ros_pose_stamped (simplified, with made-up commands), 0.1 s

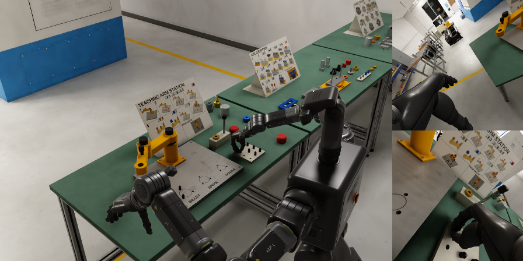R 548 -444 34, 0 0 -100, 99 -17 0, 6, tips 15 35 124, 24 55 125, 7 56 125, -10 40 66, -21 39 60. L 402 477 383, 0 0 -100, -100 1 0, 96, tips 15 12 123, 21 -106 124, 4 -106 125, -13 -107 122, -28 -104 102. Base. Camera -247 1076 1234, 48 -70 -53, -83 -55 -3
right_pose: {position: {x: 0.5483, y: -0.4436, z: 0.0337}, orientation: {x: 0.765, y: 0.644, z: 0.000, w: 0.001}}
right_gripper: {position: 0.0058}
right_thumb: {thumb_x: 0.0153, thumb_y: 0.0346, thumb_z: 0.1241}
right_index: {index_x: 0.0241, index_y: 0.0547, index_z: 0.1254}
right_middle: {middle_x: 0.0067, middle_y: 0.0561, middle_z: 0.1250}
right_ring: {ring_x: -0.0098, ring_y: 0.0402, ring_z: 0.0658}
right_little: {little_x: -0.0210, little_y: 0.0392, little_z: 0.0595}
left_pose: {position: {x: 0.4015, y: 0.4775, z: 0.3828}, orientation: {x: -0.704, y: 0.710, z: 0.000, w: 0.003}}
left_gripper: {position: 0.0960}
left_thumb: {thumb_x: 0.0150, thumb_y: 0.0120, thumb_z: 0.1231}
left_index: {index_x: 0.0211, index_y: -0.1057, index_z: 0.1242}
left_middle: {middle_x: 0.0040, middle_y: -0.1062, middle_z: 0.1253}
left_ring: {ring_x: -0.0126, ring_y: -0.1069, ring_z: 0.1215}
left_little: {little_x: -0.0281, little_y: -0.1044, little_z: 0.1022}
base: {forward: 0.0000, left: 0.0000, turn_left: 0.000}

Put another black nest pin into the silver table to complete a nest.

right_pose: {position: {x: 0.5479, y: -0.4440, z: 0.0399}, orientation: {x: 0.765, y: 0.644, z: 0.000, w: 0.001}}
right_gripper: {position: 0.0000}
right_thumb: {thumb_x: 0.0163, thumb_y: 0.0496, thumb_z: 0.1191}
right_index: {index_x: 0.0221, index_y: 0.0487, index_z: 0.1234}
right_middle: {middle_x: 0.0057, middle_y: 0.0492, middle_z: 0.1220}
right_ring: {ring_x: -0.0098, ring_y: 0.0402, ring_z: 0.0630}
right_little: {little_x: -0.0210, little_y: 0.0391, little_z: 0.0567}
left_pose: {position: {x: 0.4014, y: 0.4774, z: 0.3828}, orientation: {x: -0.704, y: 0.710, z: 0.000, w: 0.002}}
base: {forward: 0.0001, left: 0.0000, turn_left: 0.000}
